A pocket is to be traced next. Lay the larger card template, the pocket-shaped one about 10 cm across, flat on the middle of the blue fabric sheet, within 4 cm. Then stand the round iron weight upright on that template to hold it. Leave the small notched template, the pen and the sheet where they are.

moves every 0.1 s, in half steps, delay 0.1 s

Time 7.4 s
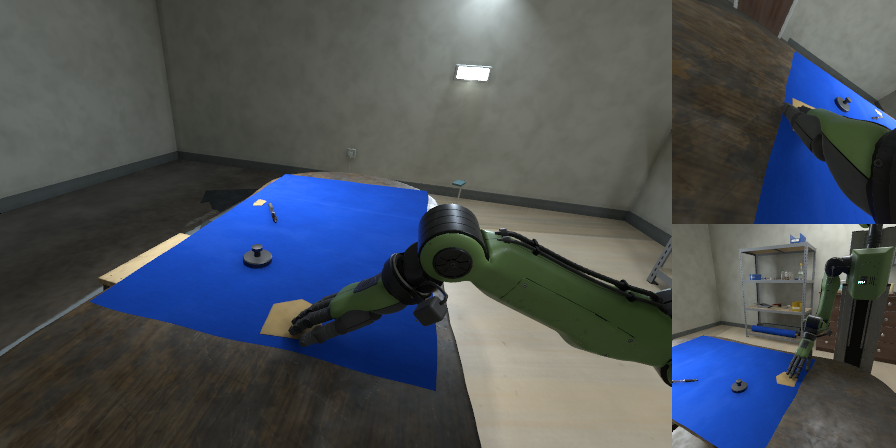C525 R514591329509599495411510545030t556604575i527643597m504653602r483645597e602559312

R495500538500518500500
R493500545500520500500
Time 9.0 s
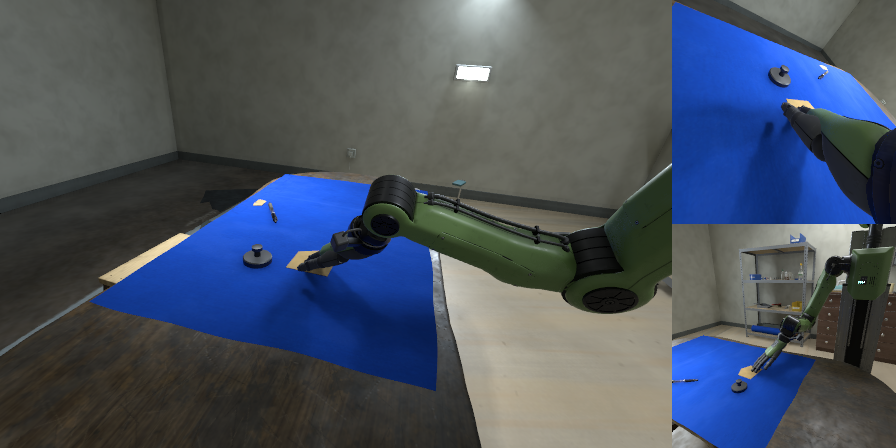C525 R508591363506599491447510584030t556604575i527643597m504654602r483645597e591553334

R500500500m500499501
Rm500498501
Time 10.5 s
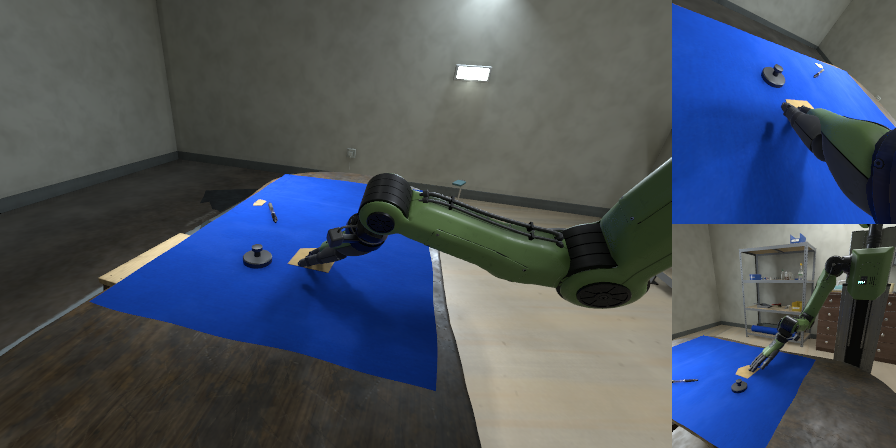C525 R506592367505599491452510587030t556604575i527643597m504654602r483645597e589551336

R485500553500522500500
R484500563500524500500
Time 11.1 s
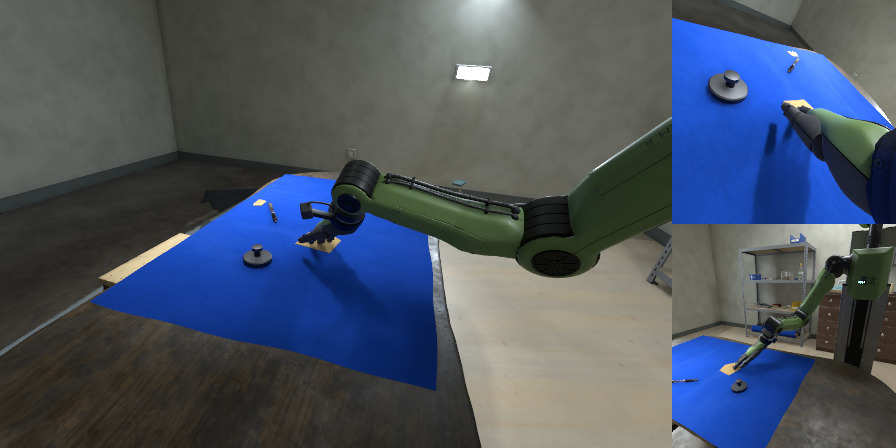C525 R501591388502599490476510597029t556604575i527643597m505652604r483645597e577544344

R491502569500518500500m500501496
R492502563500514500500m499502495
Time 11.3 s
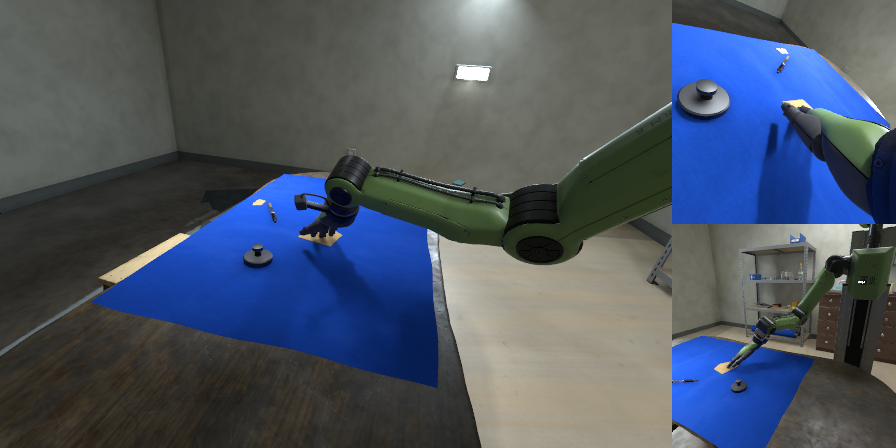C525 R500591396501600490483510598030t556604575i527643597m505653603r483645597e573541347

R491502551500510500500m499502494
R494500536500508500500m500503495
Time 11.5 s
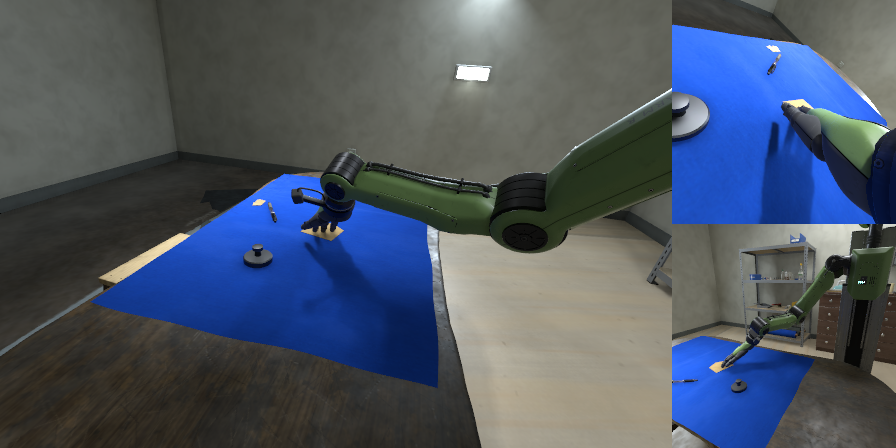C525 R499592402501599490487510599030t556604575i527643597m504654600r483645597e569539349

R498498526m500501500
R499492516500502500500m500501501
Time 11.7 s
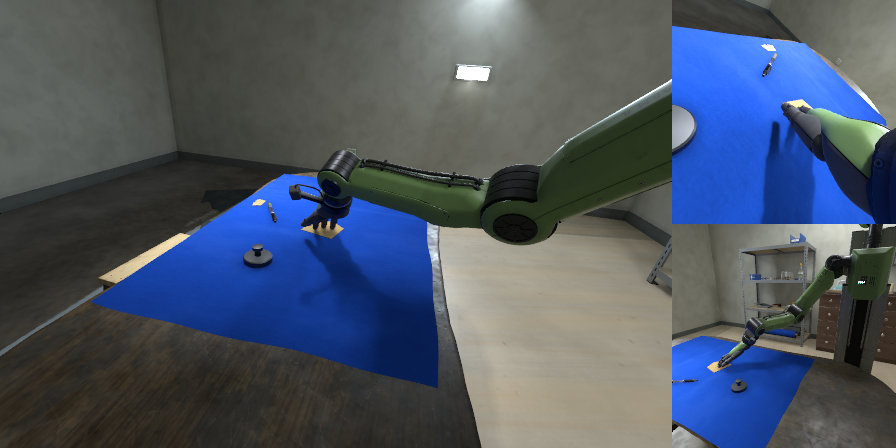C525 R499592405501599489489511599031t556604575i527643597m504656597r483645597e567537350

R498482506500502500500m500500502
R494468500502502500500m500498504
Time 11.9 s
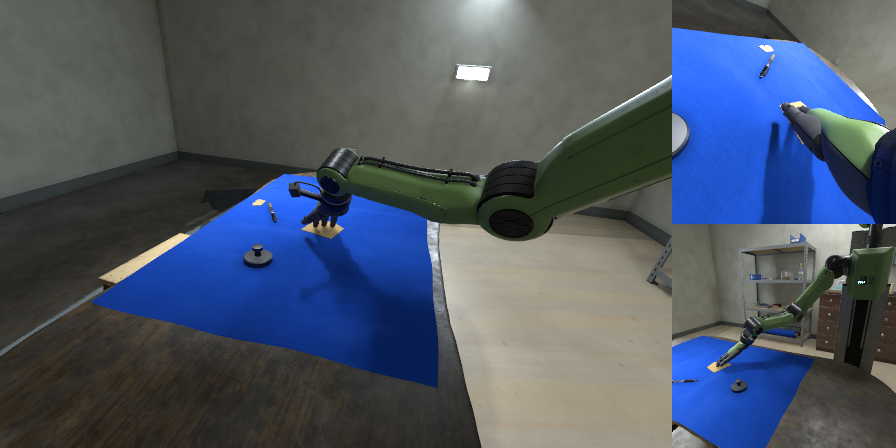C525 R499590406501599490490511599031t556604575i527643597m504656598r483645597e567536350

R490454499
R486444495504494502500
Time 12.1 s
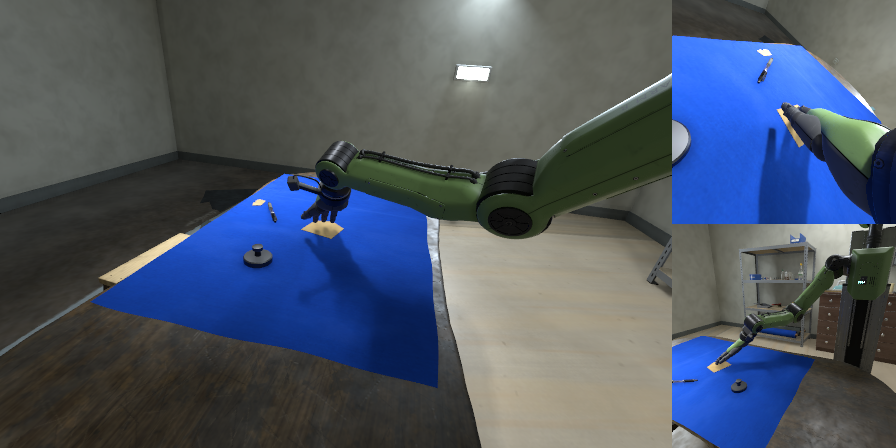C525 R498585406501600490490510599030t556604575i527643597m504655601r483645597e566535351

R481442487508484501500m500499500
R481452485510478501500m500499500
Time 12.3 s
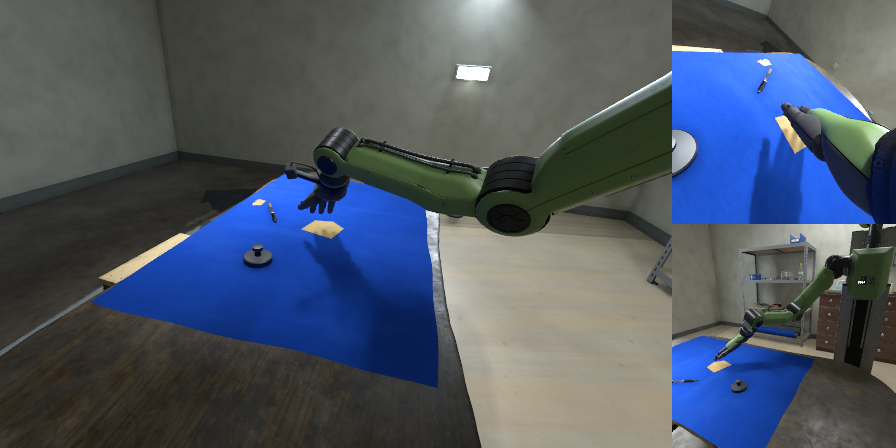C525 R496579405500600493484507599030t556604575i527643597m504653602r483645597e567535351

R483468485508478501500
R485482487508482501500
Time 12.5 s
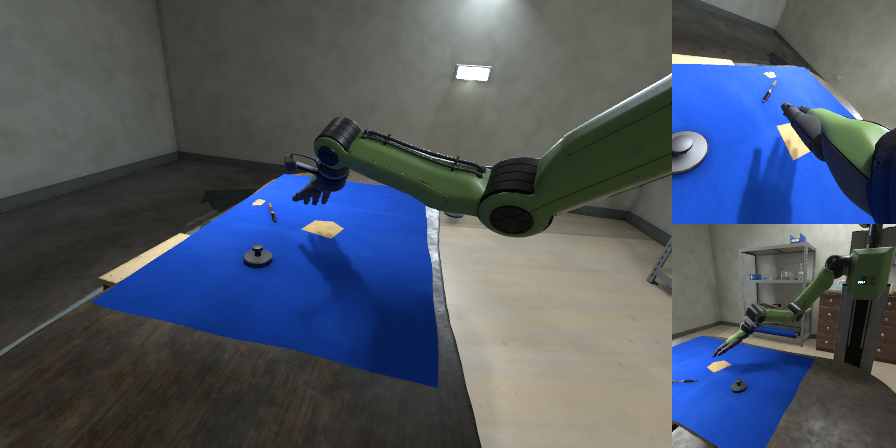C525 R494575403500600497476503597029t556604575i527643597m504653602r483645597e568536351

R489492491506486502500
R494496494504490500500
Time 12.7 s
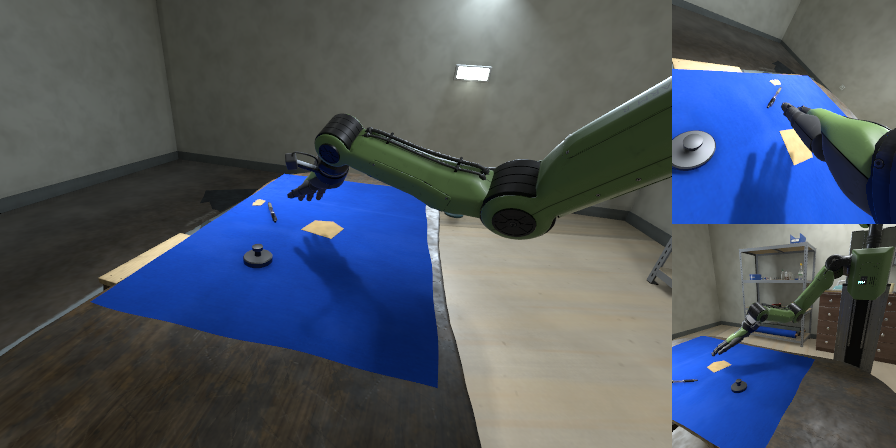C525 R493574402500600499470501596029t556604575i527643597m504653602r483645597e569537351

hold
hold
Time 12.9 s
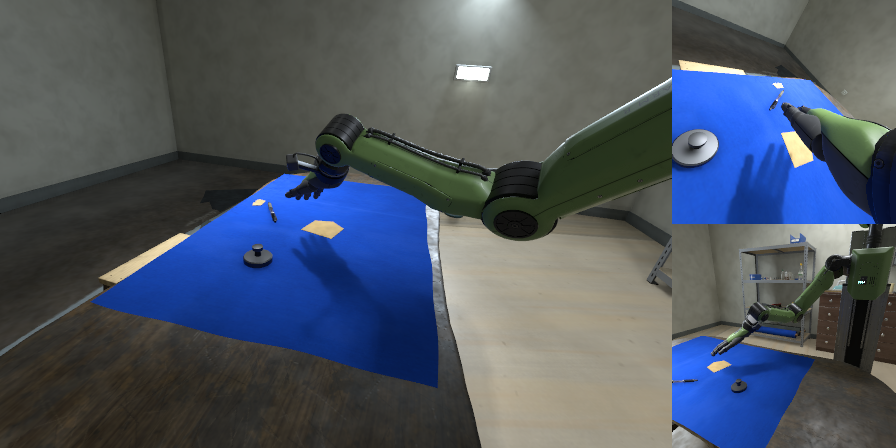C525 R492573402500600500468500595029t556604575i527643597m504653602r483645597e569537351

hold
Rt503499501i500499502
Rt518481511i499491510m500494506r500491508
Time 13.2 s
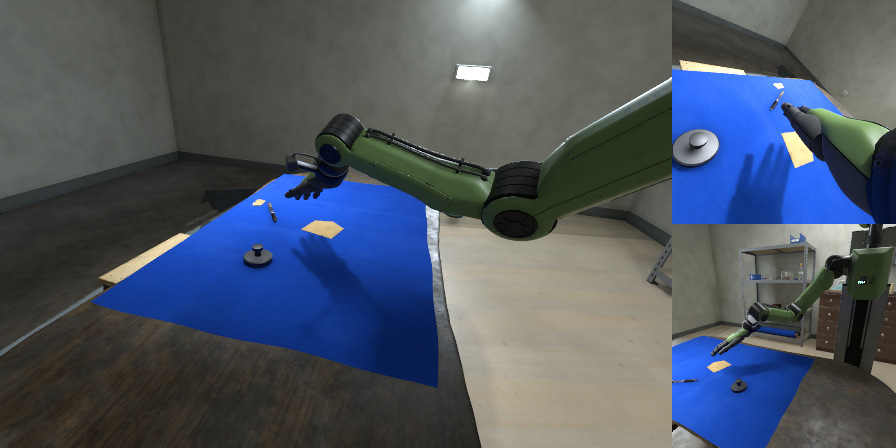C525 R492574402500600500468500595030t556603575i527643597m504653602r483645597e569537351

Rt521453529i498478520m501479516r502454523
Rt500424543i497468523m502470519r505410506
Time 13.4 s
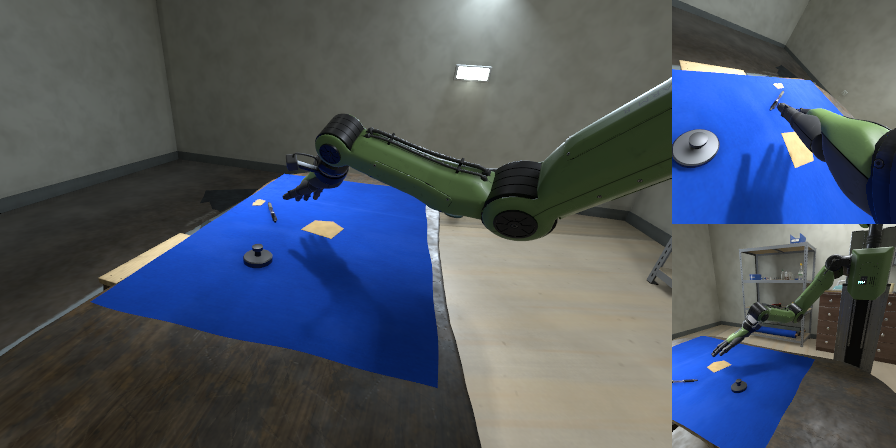C525 R492574402500600500468500595038t571587586i526635607m505646609r483631609e569537351

Rt458409540i498476516m502461517r507409467
Rt445427523i499484509r506442450
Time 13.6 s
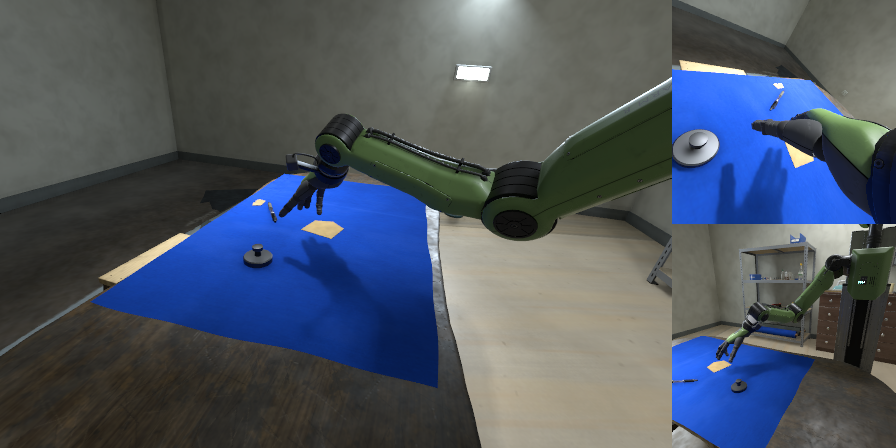C525 R492574402500600500468500595071t564533618i524614621m506622622r487557607e569537351

Rt456460506i499492503
Rt480480497i500495502
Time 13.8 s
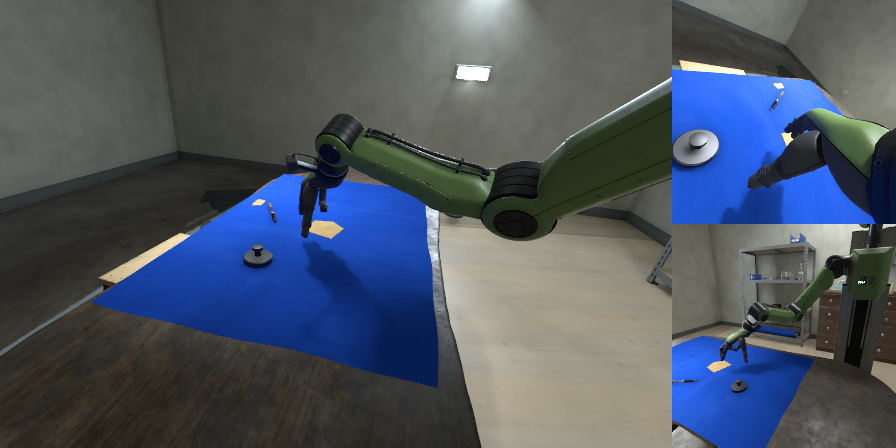C525 R492574402500600500468500595096t526496625i524608623m506608626r490540573e569537351

Rt489492498r500500494
hold
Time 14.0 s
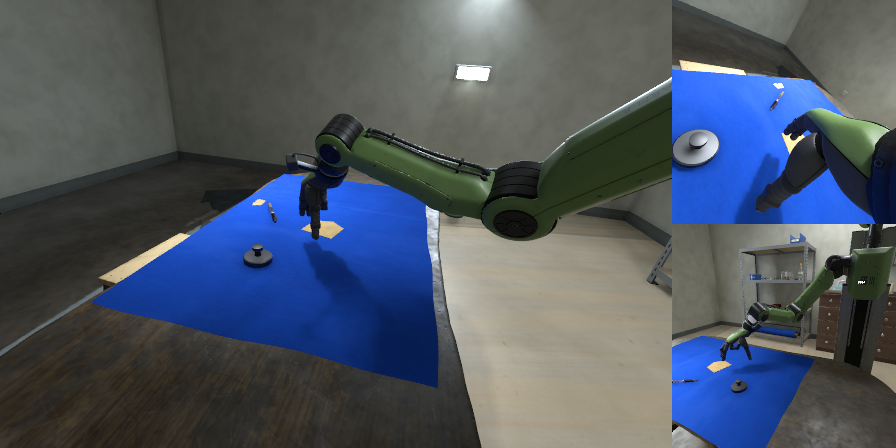C525 R492574402500600500468500595096t519489624i524606624m506607626r490540569e569537351

hold
Rr500500499
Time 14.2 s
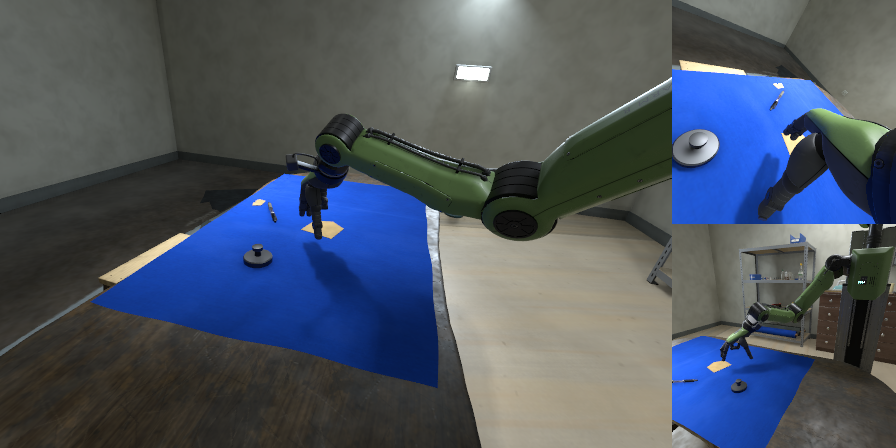C525 R492574402500600500468500595096t515488623i524606624m506607626r490540567e569537351

R492500495500496500500t499509501i500489501m500491499
R477498487500490500500t500513501i500486501m500487499
R458498479498484500500t500514501i500487500
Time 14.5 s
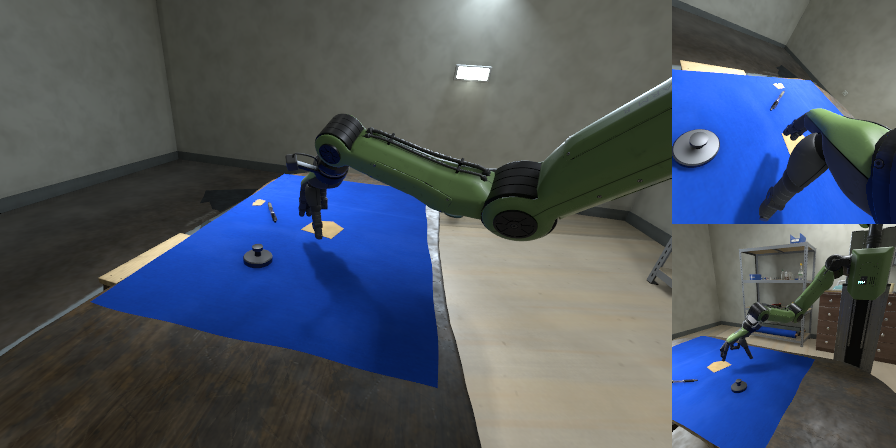C525 R491574401500600500466500594094t515491624i524599626m506602625r490540566e567537350

R444498470498478500500i500489500m500487501
R433500464500472500500i500488500m500487500
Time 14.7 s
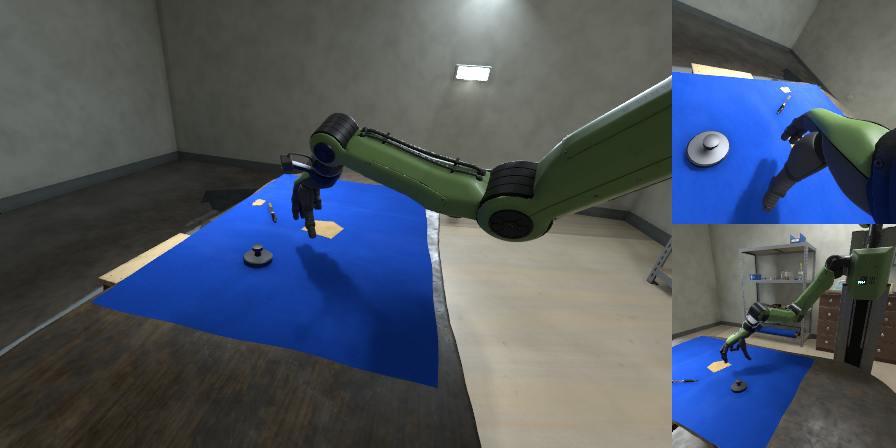C525 R486573399500600499460501592077t515500624i524591625m506595625r490540566e563536348

R427504461500468500500i500487500m500488500
R429508463500470502500t500501498i500489500m500488500
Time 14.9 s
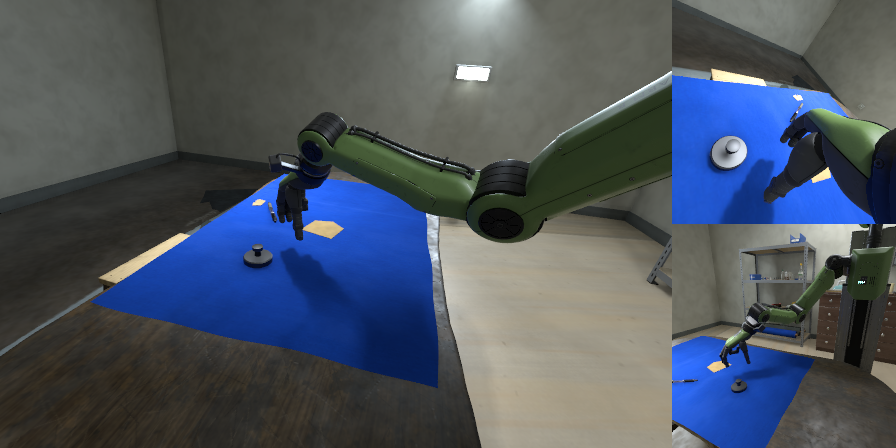C525 R478574395500600499450501586065t515505626i524583625m506585625r490540566e557535345

R440510468502474502500t500508499i500495500m500495500
R458510475502480500500t500511500i500497500m500495500
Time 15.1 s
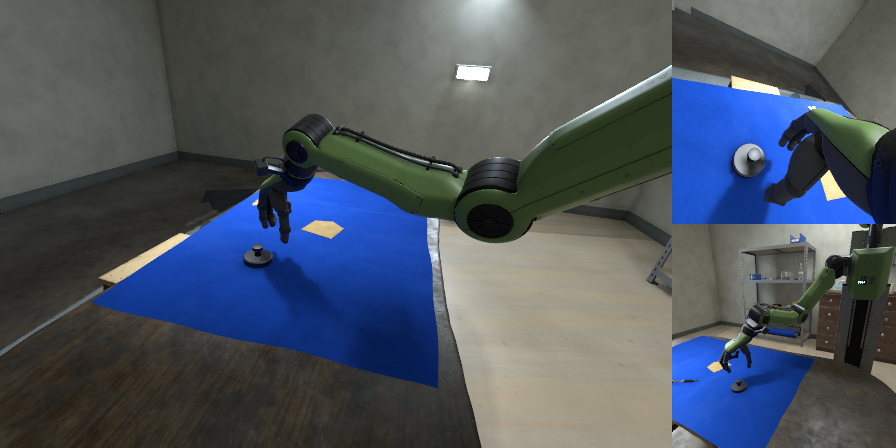C525 R471575391500600499440501580058t515505625i524576625m506579625r490540566e553534342

R473508482500488500500t500512500m500496500
R483504489500494502500t500502500i500497500m500498500
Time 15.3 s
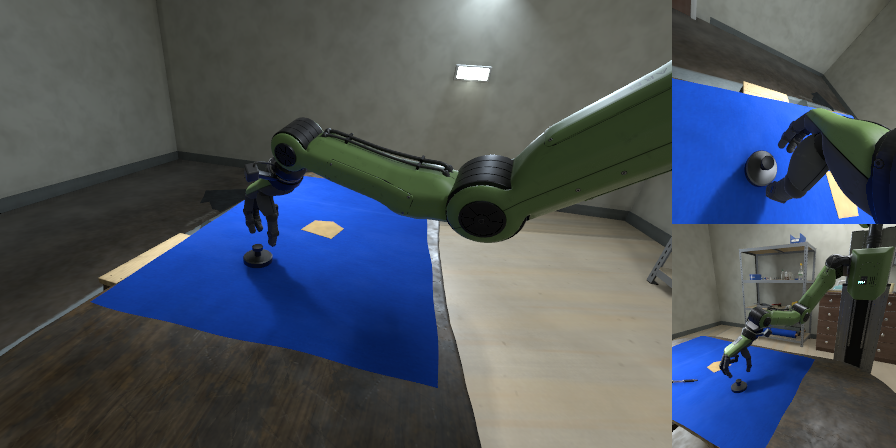C525 R467576388501600500435501576049t515512624i524576625m506577625r490540566e550533341

Rt500511499i499492499m500492499r500500498
Rt500501500i500499500m500499500r500500499
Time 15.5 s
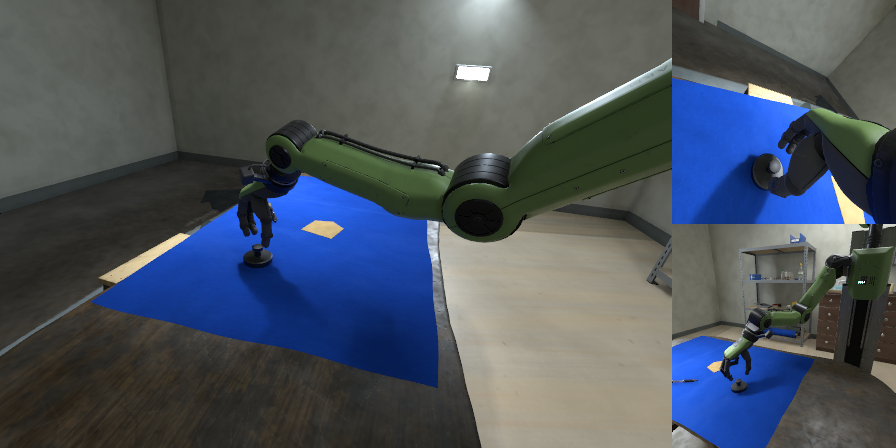C525 R465576387500600500434500575044t515515624i524574625m506575625r490540566e550533341

R500500500t500511499i500496500m500495499r500500498
Rt500499500i500504500m500503500r500500501
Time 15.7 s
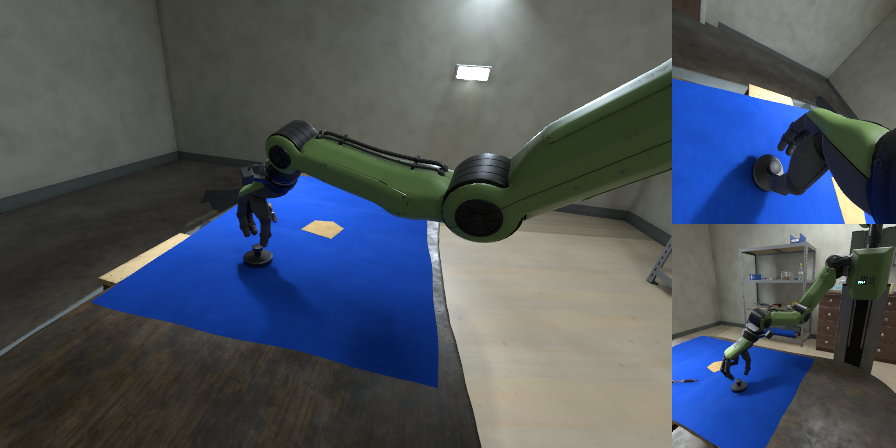C525 R465576387500600500434500575037t515519624i523571625m506572625r490540565e550533341

Ri500503500
hold
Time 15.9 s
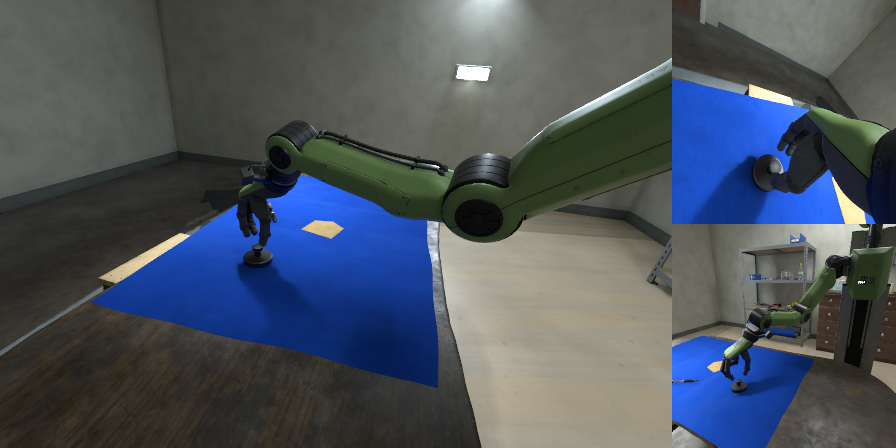C525 R465576387500600500434500575035t515522624i524572625m506572625r490540565e550533341

hold
hold
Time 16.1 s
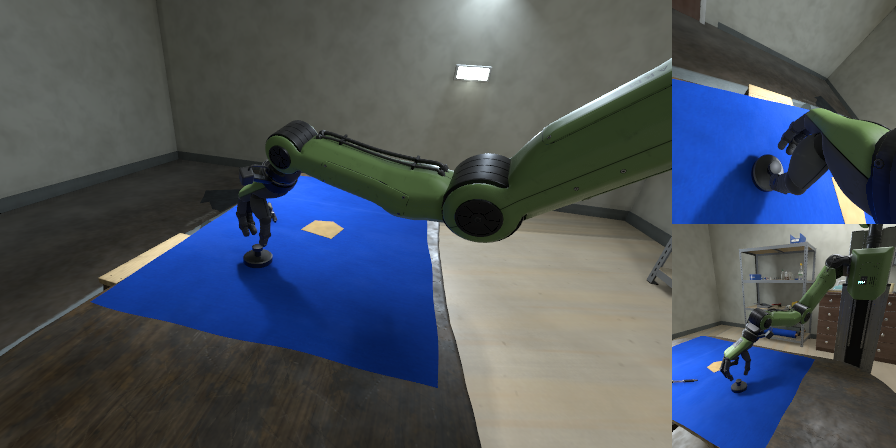C525 R465576387500600500434500575040t515519624i524574625m506574625r490540566e550533341

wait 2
R500510502
R502520502500498500500
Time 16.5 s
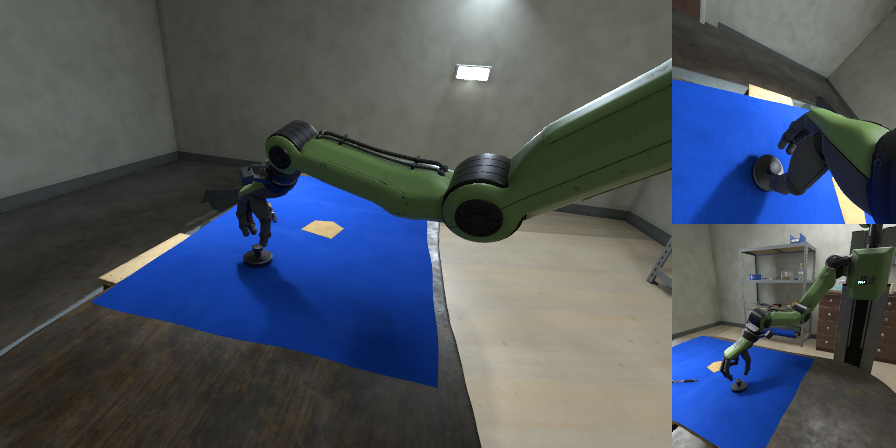C525 R465577388500600500434500575040t515519624i524574625m506574625r490540566e550533341

R502526500
R502528500500498500500t500504500i500496500m500497500
